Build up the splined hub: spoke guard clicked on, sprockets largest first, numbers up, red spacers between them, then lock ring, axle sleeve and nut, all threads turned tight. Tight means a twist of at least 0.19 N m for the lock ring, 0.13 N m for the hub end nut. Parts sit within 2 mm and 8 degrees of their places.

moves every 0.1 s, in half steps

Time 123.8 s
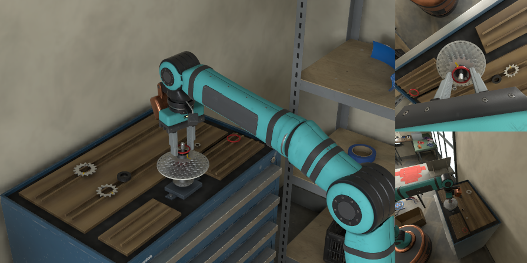C532 R489742613500600500418500443040

hold
hold
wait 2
R502500497
R502504497
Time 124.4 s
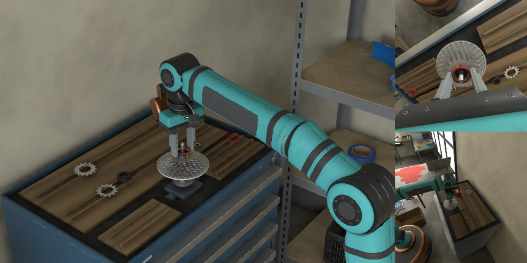C532 R489743613500600500419500441040

R502508497
R502508497
R501506498
R501504498
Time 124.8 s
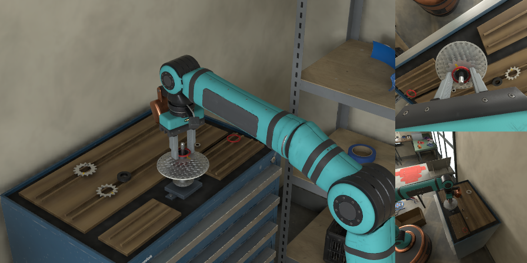C532 R489745612500600500419500441040

hold
hold
hold
R501498496502500501510
R501498496500500500507
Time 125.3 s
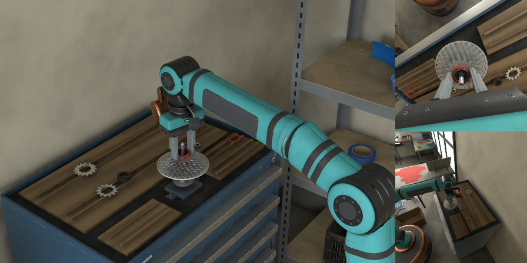C532 R489745613500600500419500441044

hold
R501498498500500500500
hold
hold
R502490497
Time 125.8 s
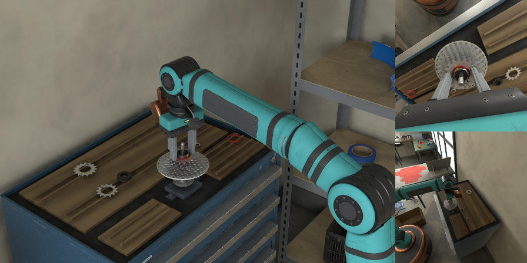C532 R489745612500600500419500441047

R500482497
R490474500502492501500
R478472503503484502500
R456476509505472504500
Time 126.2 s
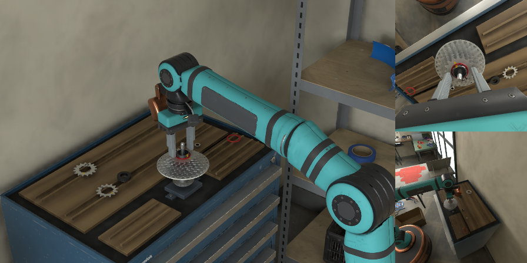C532 R487742613500600501421500438047

R436484513505464504500
R415496517506458505500
R401506519504456507523
R396512520505454509500
